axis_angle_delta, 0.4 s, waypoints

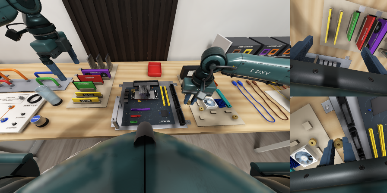R 378 -205 66, -1 0 -100, 16 99 0, 19. L 460 317 192, 0 0 -100, 100 3 0, 110. Base. Head 0 50. Camera 106 0 428, 64 0 -77, 0 -100 0

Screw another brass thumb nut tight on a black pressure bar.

right position: 3.9 9.4 -0.3; rotation: 0.00 0.00 1.00 28.0; gripper: 1.3
left position: 0.0 0.0 0.0
base: 0.0 0.0 0.0
